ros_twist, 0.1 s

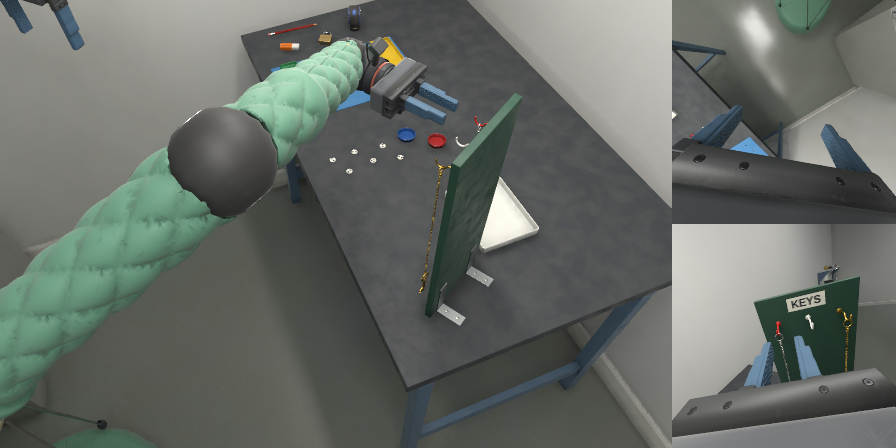R 863 -668 427, -19 -98 -5, -98 19 0, 30. L 641 -35 551, 0 0 -100, 0 100 0, 110. Camera 162 -852 1063, 51 31 -80, 46 -89 -5

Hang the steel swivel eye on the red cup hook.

right_twist: {linear: {x: -0.001, y: 0.099, z: 0.013}, angular: {x: 0.44, y: -0.05, z: -0.07}}
right_gripper: {position: 0.030}
left_twist: {linear: {x: 0.000, y: 0.000, z: 0.000}, angular: {x: 0.00, y: 0.00, z: 0.00}}
left_gripper: {position: 0.110}
